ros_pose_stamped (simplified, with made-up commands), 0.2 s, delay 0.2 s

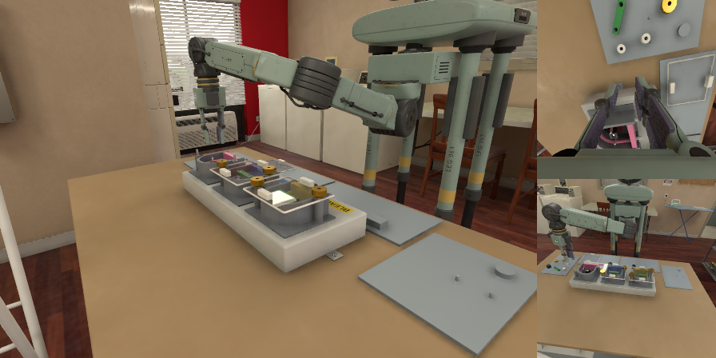R 652 -329 117, -1 1 -100, -97 25 1, 27. Base. Camera 1073 500 309, -56 -75 -34, -79 61 -3
pose: {position: {x: 0.6520, y: -0.3289, z: 0.1169}, orientation: {x: 0.613, y: -0.790, z: -0.005, w: 0.000}}
gripper: {position: 0.0273}
base: {forward: 0.0000, left: 0.0000, turn_left: 0.000}

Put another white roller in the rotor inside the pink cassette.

pose: {position: {x: 0.6450, y: -0.3843, z: 0.0646}, orientation: {x: 0.576, y: -0.817, z: -0.001, w: 0.001}}
